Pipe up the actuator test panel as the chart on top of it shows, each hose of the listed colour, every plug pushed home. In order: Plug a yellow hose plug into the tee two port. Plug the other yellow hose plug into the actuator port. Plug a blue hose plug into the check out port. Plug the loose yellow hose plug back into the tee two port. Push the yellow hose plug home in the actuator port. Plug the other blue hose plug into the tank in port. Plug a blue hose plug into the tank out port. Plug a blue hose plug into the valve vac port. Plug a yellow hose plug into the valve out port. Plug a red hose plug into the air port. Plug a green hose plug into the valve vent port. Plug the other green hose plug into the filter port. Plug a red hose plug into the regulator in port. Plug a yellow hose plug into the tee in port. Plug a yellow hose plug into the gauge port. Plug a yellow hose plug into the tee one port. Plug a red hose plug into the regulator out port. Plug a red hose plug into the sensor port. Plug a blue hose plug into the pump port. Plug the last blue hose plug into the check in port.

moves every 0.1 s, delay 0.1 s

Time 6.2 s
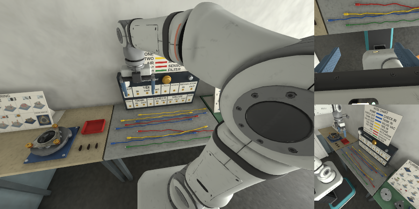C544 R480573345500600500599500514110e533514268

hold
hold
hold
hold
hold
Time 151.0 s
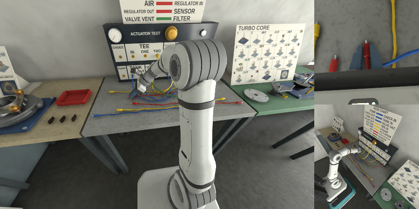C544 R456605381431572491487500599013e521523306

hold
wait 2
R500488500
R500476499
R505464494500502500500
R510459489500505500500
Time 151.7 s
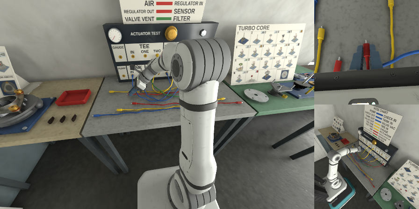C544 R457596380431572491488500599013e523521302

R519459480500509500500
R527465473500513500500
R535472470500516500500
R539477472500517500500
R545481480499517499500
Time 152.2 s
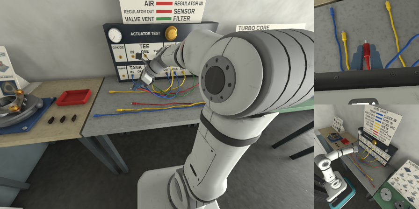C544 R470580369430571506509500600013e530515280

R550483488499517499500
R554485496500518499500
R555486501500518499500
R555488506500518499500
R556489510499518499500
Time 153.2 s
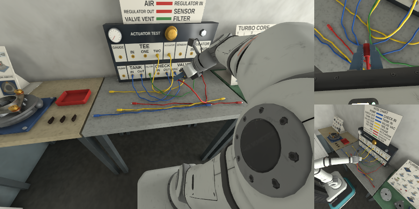C544 R527565370449572547569501573013e529515254

R557489516500519500500
R556489519500519499500
R554488522500519499500
R551488530500519499500
R545488538500519499500
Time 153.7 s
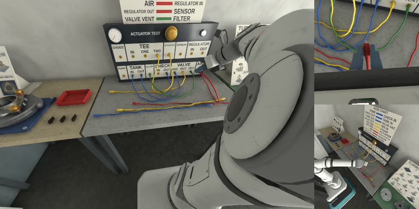C544 R558558382470572563591501542013e531514263

R532488547500518499500
R518489553500518500500
R505491557500514500500
R496494558501510499500
R493498558501505499500
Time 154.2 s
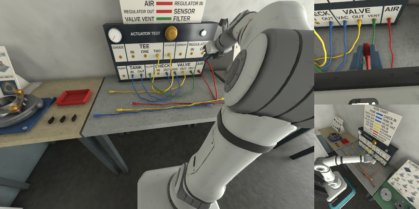C544 R566553408489573568599500516013e539515282

R491500557501502500500
R493504553
R493506546
R495506535
R496505524
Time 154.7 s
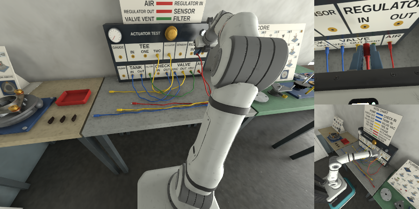C544 R563555431490573568599500514013e543520300

R498502512
hold
R500500500
hold
R500501500
R499504502
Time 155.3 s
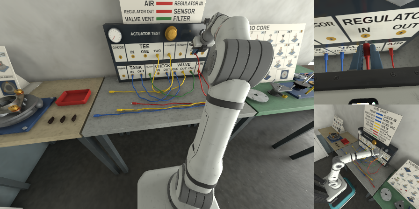C544 R562556436490572568599500514013e544523306

R498508503501501500500
R498509504
R499505504
R500502506
R499501507
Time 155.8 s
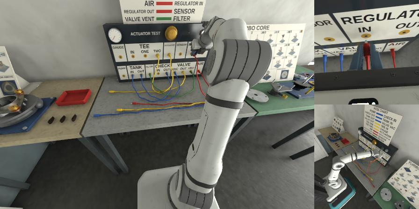C544 R562559438490572569599500513013e544523307

R499500507
R499500507
R499501508
R498501510
R498502512
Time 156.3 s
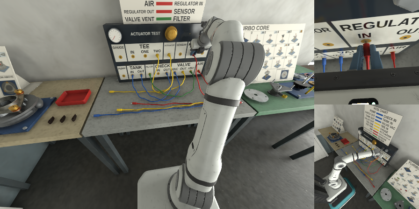C544 R561559441491572569599500513013e544525312

R498502513
R498502512
hold
hold
hold
R499501504
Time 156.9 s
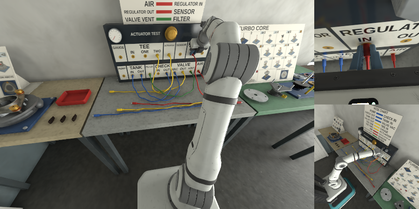C544 R561559443490573568599500514013e545526314

R500501499
R500501498
hold
hold
R500501499499500500510
hold
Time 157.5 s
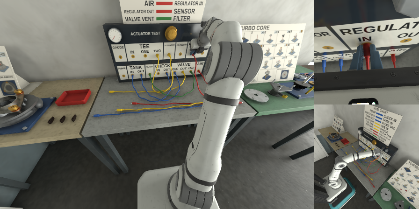C544 R561559442491571570599500513013e544525311

R500500499
hold
hold
hold
R501491491
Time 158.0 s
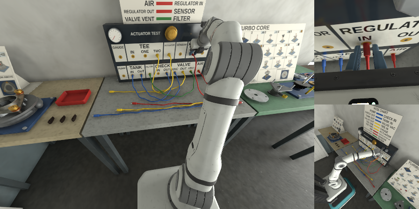C544 R561560442491572569599500513023e544525311

R500483482
R492477472500499499500
R481478469500497499500
R465484469499492500500
R453493472499487500500
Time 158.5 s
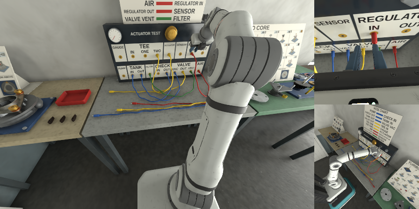C544 R556550430489572569599499516023e542520301

R446502478498484500500
R443506481498482500500
R442509484498482500500
R442510485498481499500
R442510485498481499500
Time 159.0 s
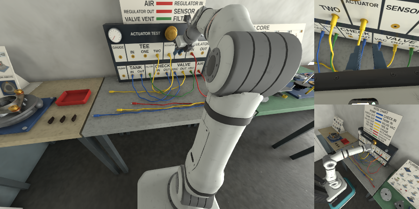C544 R527552419470574561589500545023e536517291

R443511486498481500500
R443510486499482500500
R443510486499482499500
R443510486498481499500
R444511486498481499500
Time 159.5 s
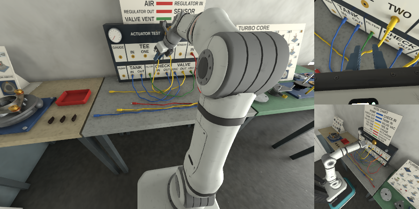C544 R496558412454576546570499572023e532517291

R444510486499482500500
R444509486499482500500
R444510486499482499500
R444511487499482499500
R444511486499482499500
